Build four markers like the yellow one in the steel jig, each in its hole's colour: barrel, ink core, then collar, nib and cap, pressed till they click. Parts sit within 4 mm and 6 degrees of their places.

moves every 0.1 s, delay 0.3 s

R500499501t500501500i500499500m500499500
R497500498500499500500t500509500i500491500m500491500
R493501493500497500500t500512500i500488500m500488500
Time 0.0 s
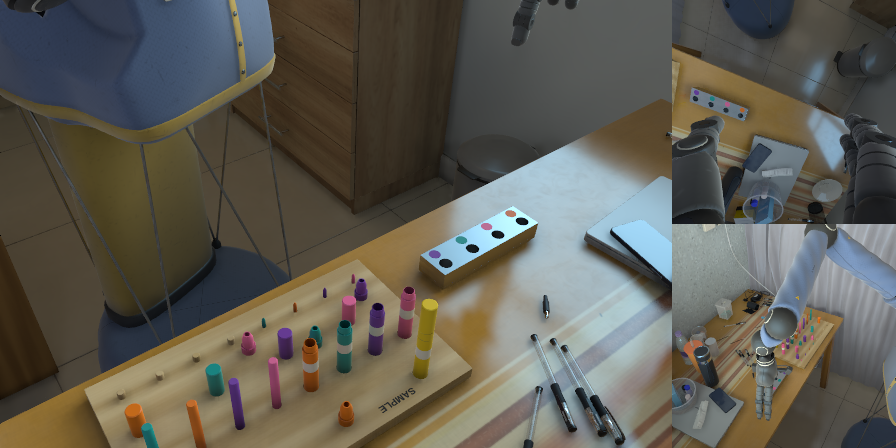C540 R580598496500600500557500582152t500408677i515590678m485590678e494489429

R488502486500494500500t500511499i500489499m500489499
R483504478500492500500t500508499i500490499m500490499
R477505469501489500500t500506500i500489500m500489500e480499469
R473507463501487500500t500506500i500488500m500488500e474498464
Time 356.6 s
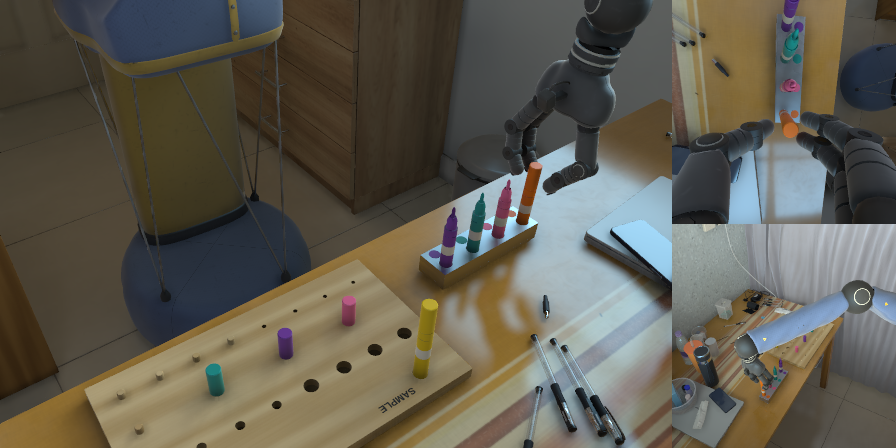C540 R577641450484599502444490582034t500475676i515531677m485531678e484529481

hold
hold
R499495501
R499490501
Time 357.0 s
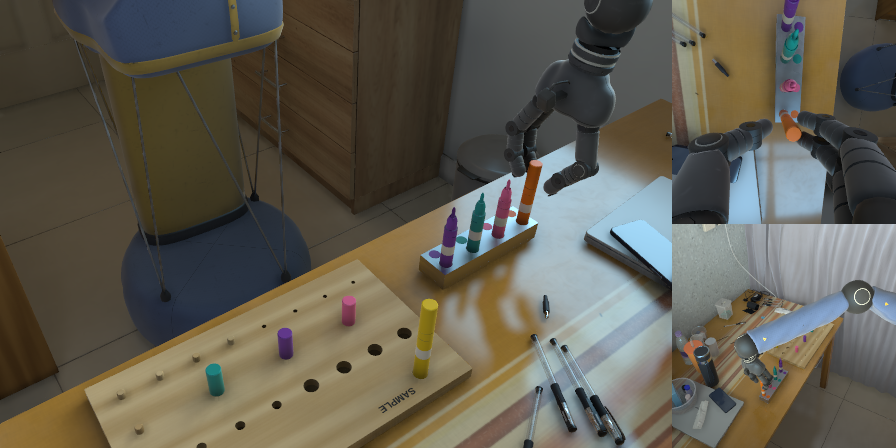C540 R577641450484599502444490582031t500473676i515526678m485527679e484529481

R499482501
R497475501t500503500i500497500m500496499
R491472496t500506498i500495499m500494498
R483475490t500502500i500497500m500497500
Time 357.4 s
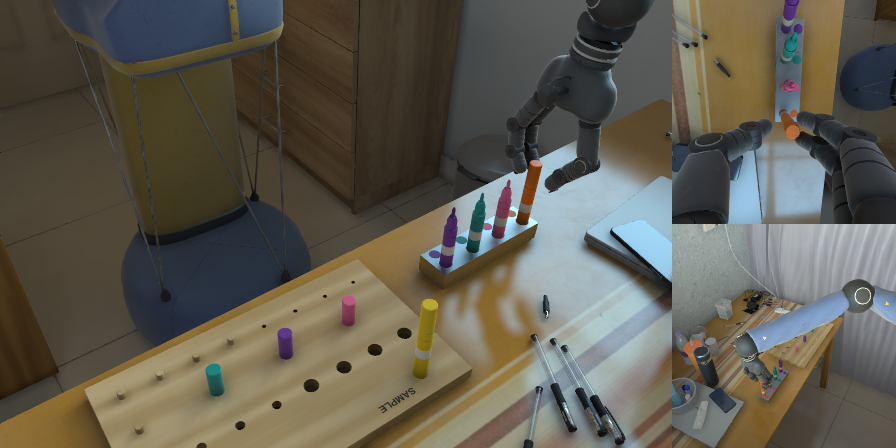C540 R577638450484599502444490582030t500473676i515526678m485526678e484528481

R473483481t500507498i500495499m500495499
R463492475501500499500t500498501i500501501m500501501
R458499471501500498500t500498501
R456501470501500498500i500502501
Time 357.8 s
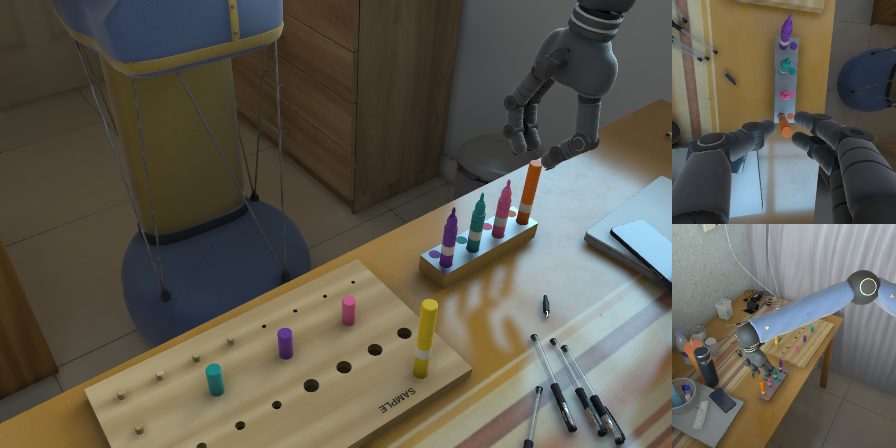C540 R573628447484599501444490582022t500477676i515522678m485522678e480521480

R456504471501500498500
R457505472500500498500
R457506472500500498500e458496468
R457507472501500497500e458497470
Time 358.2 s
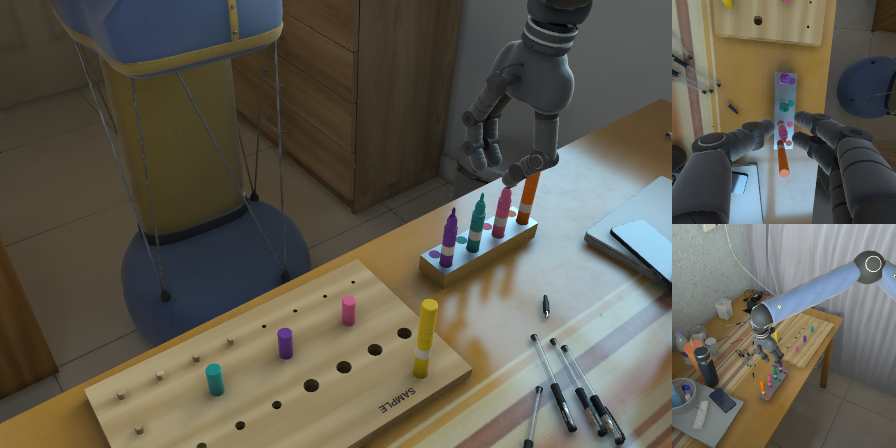C540 R555628434487599502443491582023t500477676i515522678m485522678e463514464

R458508471501500497500
R458509471501500497500
R459511472
R459513472500500498500
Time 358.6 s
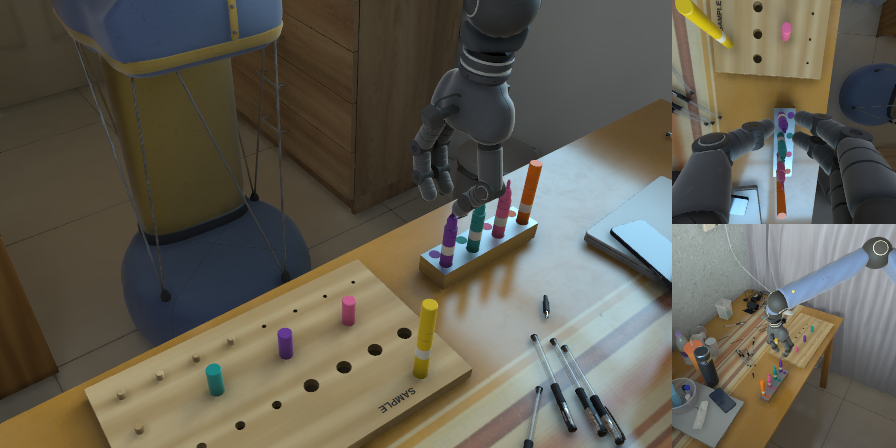C540 R536631421491600503443493582024t500477676i515523678m485522678e443511449

R461516474500500498500e461520473
R463518475e464524474
R469523479500501499500e475521481
R478523485
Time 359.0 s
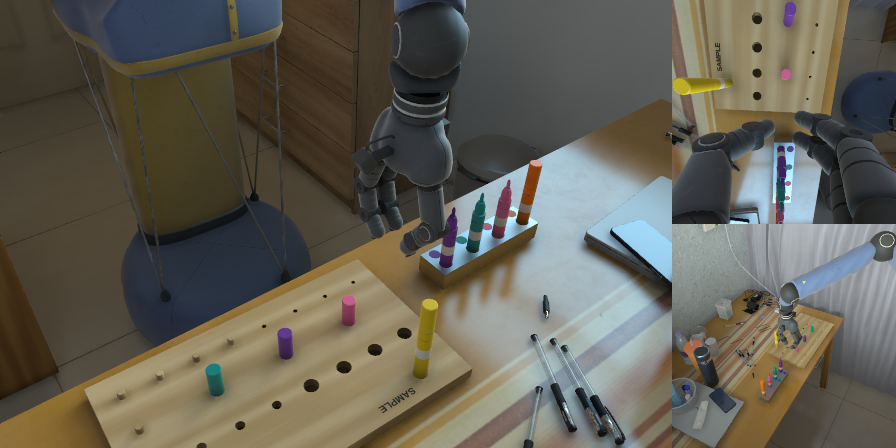C540 R519637408495600503443494582024t500477676i515523678m485522678e424512438

R488521493500500500500
R495515497
R499509500
R499504501
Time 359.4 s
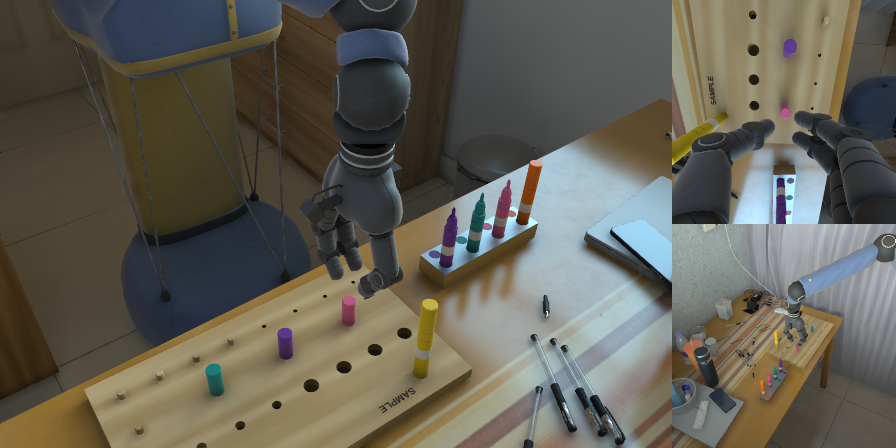C540 R507647400496600504443495582024t500477676i515523678m485522678e411520430

R500501502
R500500502
hold
hold
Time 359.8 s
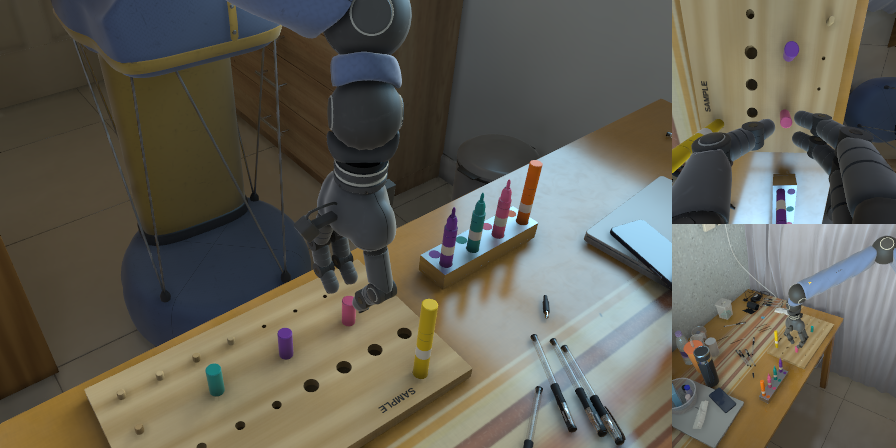C540 R506651399496600504443495582024t500477676i515523678m485522678e410523428

R500499501
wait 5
R501498502
hold
hold
hold
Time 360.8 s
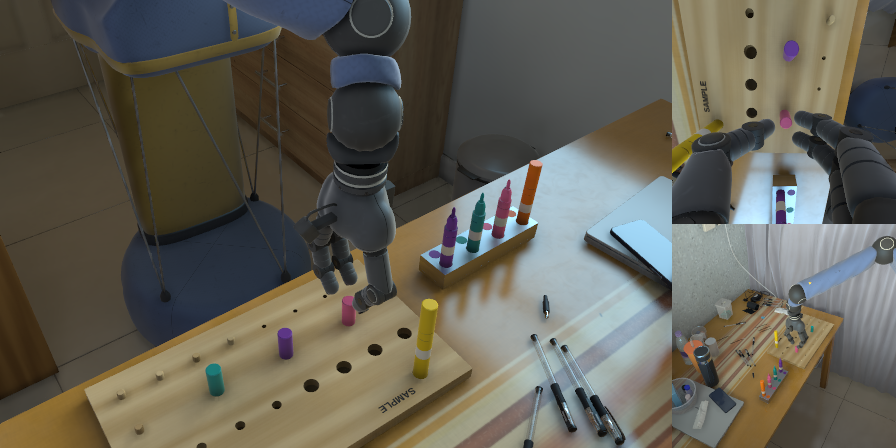C540 R506651399496600504443495582024t500477676i515523678m485522678e410523428

R501504501
R500509501e502518494
R500514501e500523492
R500514501e501521493
R500512502
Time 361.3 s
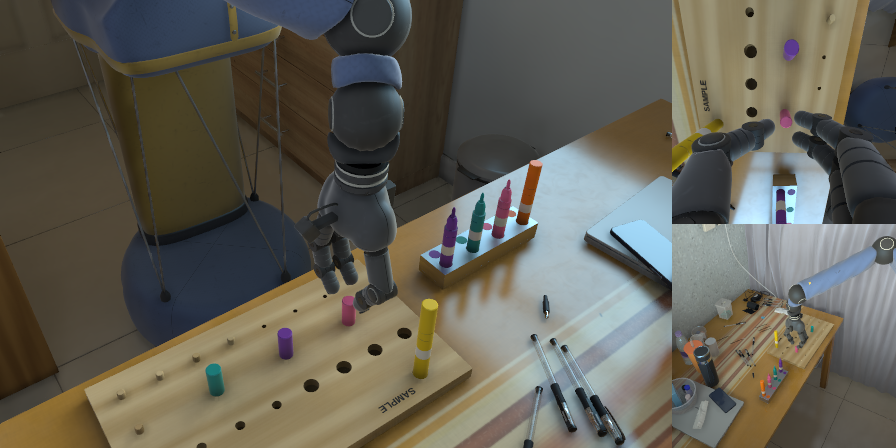C540 R506652399496600504443495582024t500477676i515523678m485522678e411524428

R500508502t500504500i500495500m500495500
R500505502t500505500i500494500
R500502501i500494500m500495500
Rt500505500i500494500m500494500
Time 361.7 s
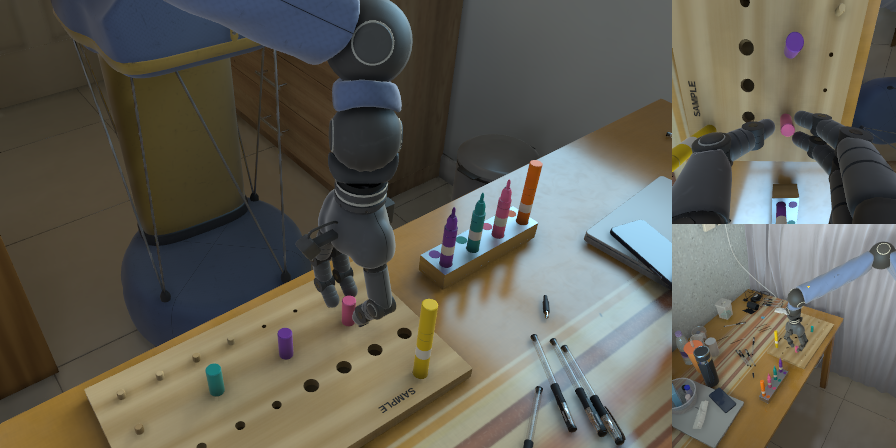C540 R506658399496600504443494582024t500477676i515523678m485522678e410531425

Rt500505500m500495500
Rt500504499i500496499m500497499
Rt500512495i500490496m500491496
Rt500519491i500484493m500485493
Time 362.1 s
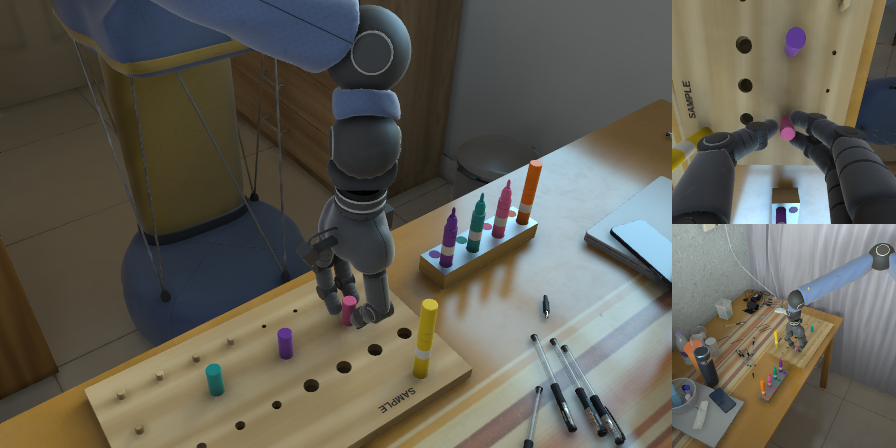C540 R506660399496600504443495582012t500482676i515516679m485517678e410532425

R500495502t500516492i500487494m500487494
R501489502t500515493i500487495m500487495
R503477503
R507467506t500516493i500486495m500486495
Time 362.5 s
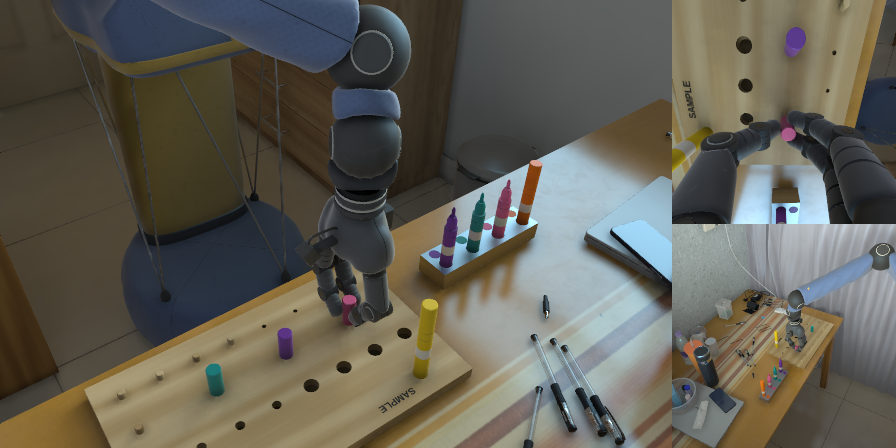C540 R506660399496600504443495582005t500486676i515513678m485514677e410532425

R517461514
R527460521
R535464526t500514494i500488495m500488495
R538467528t500513494i500489495e535485519
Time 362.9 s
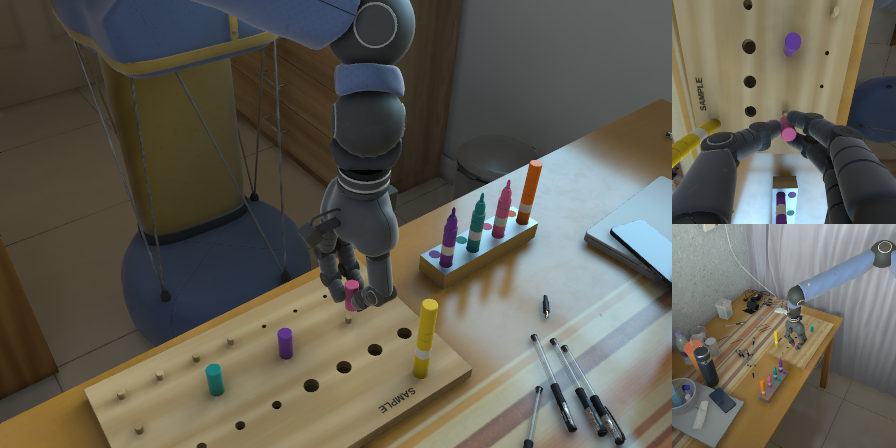C540 R508652401497600504443495582005t500486675i515512678m485514677e410527426

R540471530t500512495m500489496
R541472531i500490496m500490496
R541475531
R542477531t500512495e541488528
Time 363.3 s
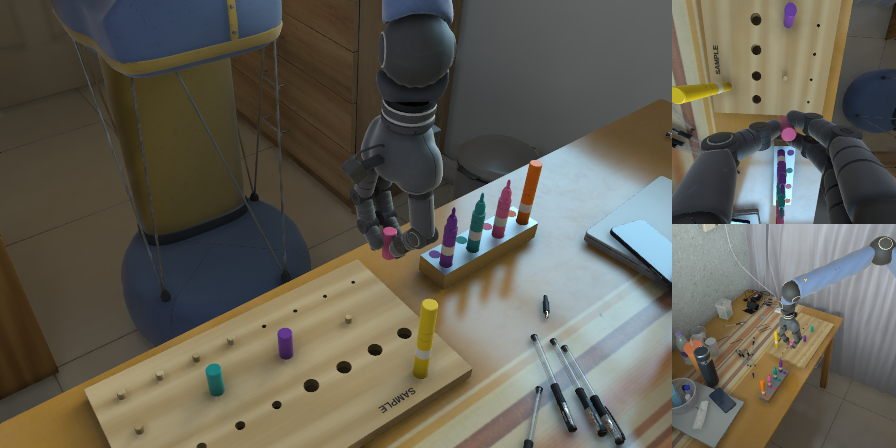C540 R521637410496600504443495582005t500486676i515512678m485513678e420519433

R542479532t500511495i500491496e542484533
R543480533e542490532
R542485532
R541492531
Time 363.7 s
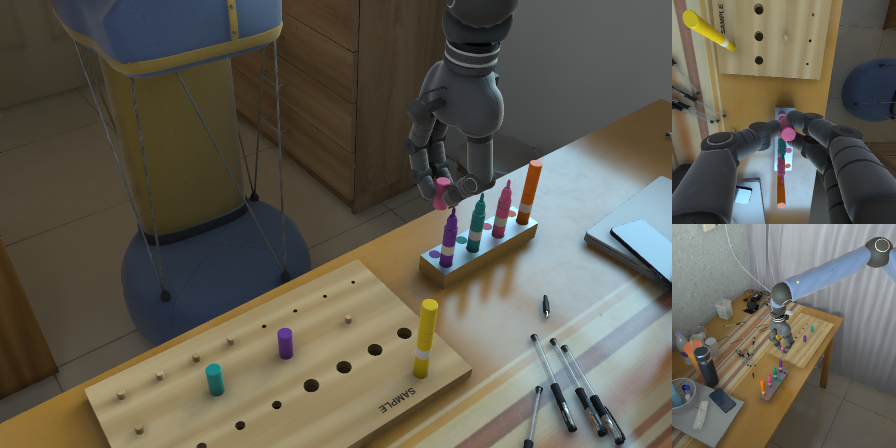C540 R539626423496600504443494582005t500485676i515512678m485513678e436514443

R535504526
R528514521
R516519512
R506518506
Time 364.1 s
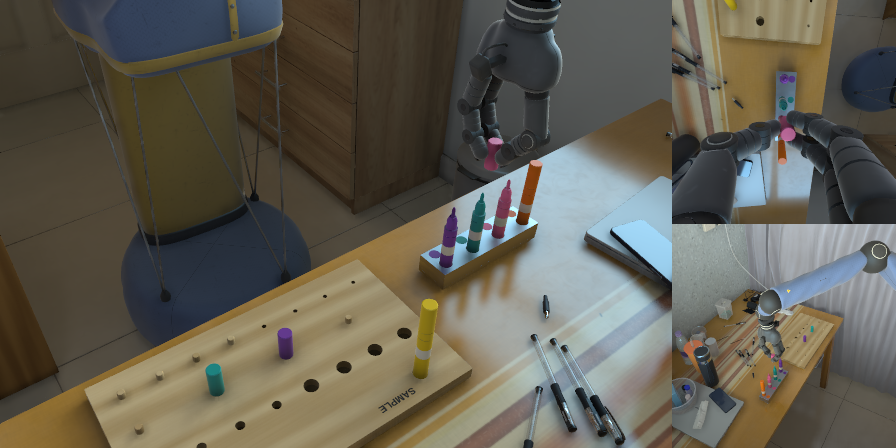C540 R557620437496600504443494582005t500485676i515512678m485513678e452511456

R501512502
R499506501
R499501501
R500500502
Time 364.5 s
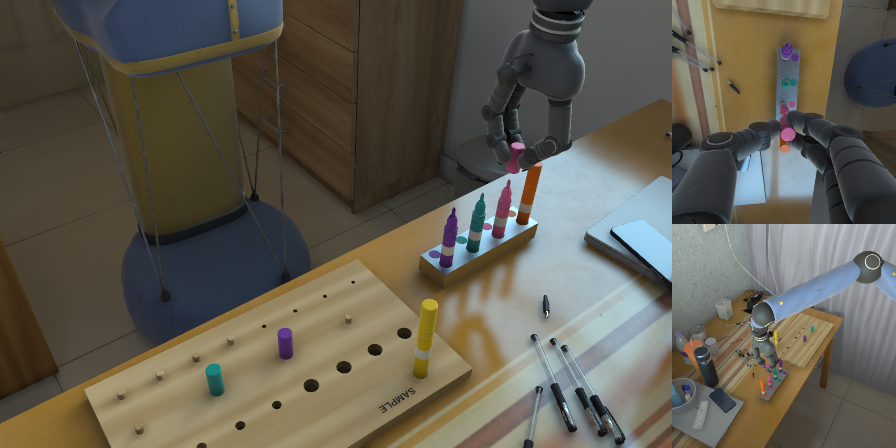C540 R565627442496600504443494582005t500485676i515512678m485513678e460517459

hold
hold
R500499501
hold
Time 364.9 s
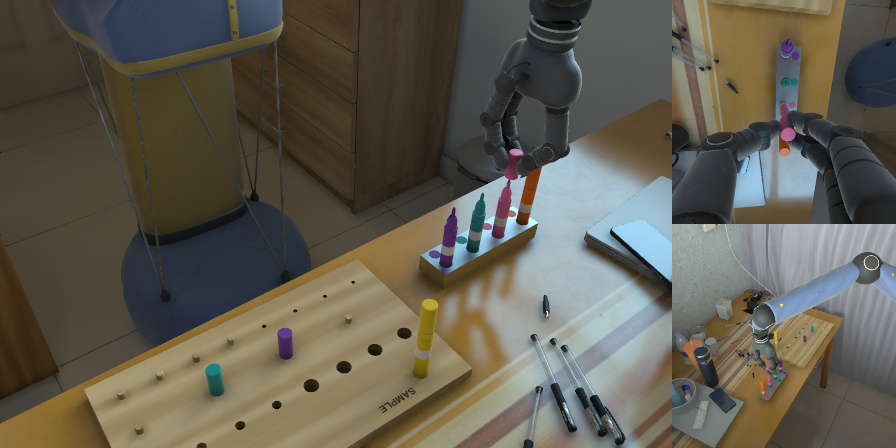C540 R565629442496600504443494582005t500485676i515512678m485513678e460518458

hold
R499501501
R498503501
R499505501
R499506502
R500507502
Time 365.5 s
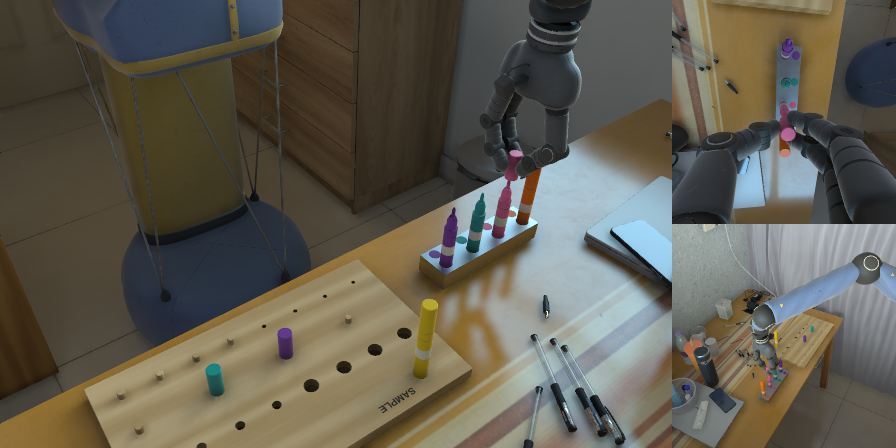C540 R565630442496600504443495582005t500485676i515512678m485513678e460519458

R500507501
R500507501
R500507501
R500506502
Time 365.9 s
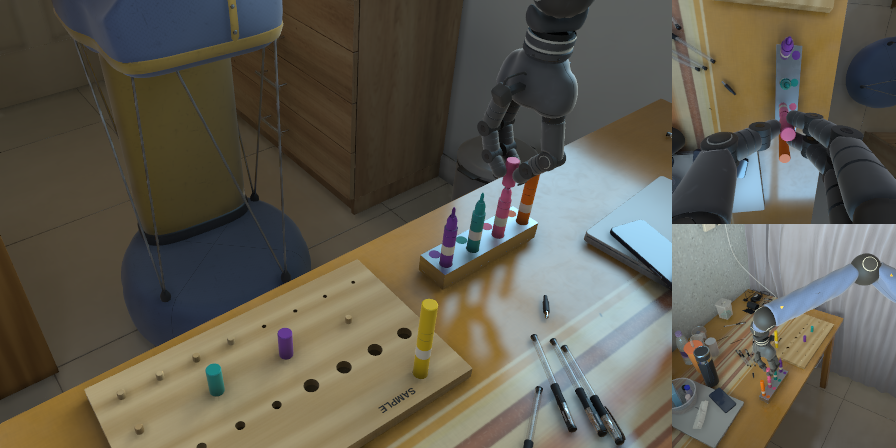C540 R565633442496600504443494582005t500485676i515512678m485513678e460520457

R500506502
R500506501
R500507501
R500507501
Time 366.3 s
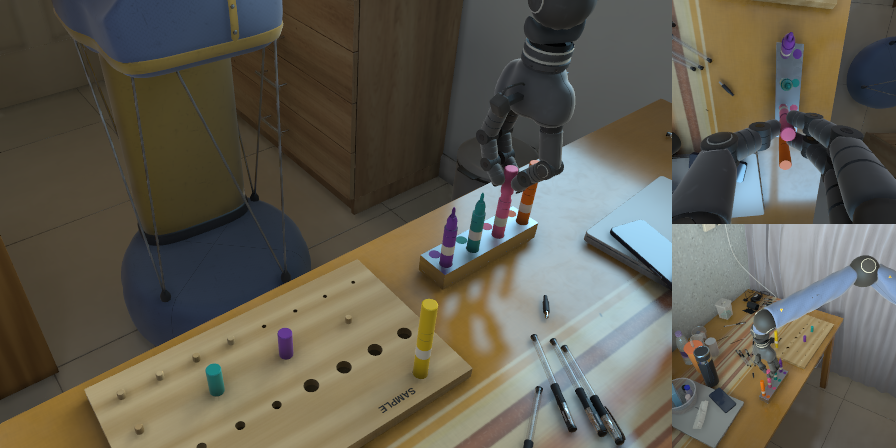C540 R565637442496600504443494582005t500485676i515512678m485513678e460522456

R499507502
R499507502
R500509501t500513494i500490496m500490496
R500510501t500515493i500488495m500488495
